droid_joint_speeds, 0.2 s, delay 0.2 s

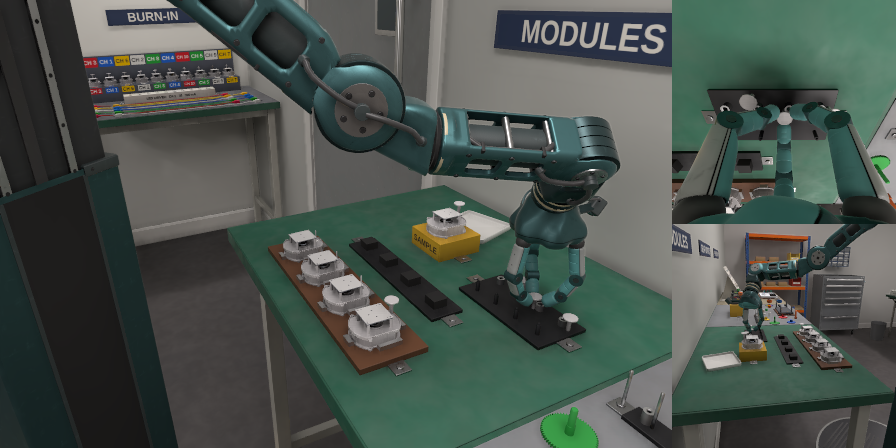R joints -28 41 42 40 -79 92, 502 307 33, 0 0 -100, 34 -94 0, 16, tips 0 -15 152, 15 8 152, -14 8 152. Torso joints 749. Base. Camera 503 -364 429, -39 82 -42, 91 42 -2

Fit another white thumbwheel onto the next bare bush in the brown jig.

[0.00, -0.10, 0.39, -0.03, -0.22, 0.19, 0.99, 0.000, 0.000, 0.000, 0.000, 0.000, 0.000, 0.000, 0.000, 0.000, 0.000, 0.000, 0.000, 0.00]
